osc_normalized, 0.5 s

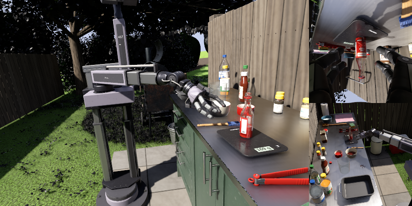R 686 601 113, 61 58 -55, -69 73 0, 68, tips 19 -42 146, 18 42 147, -18 42 147, -18 -42 147. Camera 1397 279 375, -96 7 -27, 9 99 -8

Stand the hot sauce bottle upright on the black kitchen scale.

[-0.039, -0.040, 0.008, 0.000, 0.000, 0.000, -0.10, 0.000, 0.000, 0.000, 0.000, 0.000, 0.000, 0.000, 0.000, 0.000, 0.000, 0.000, 0.000]
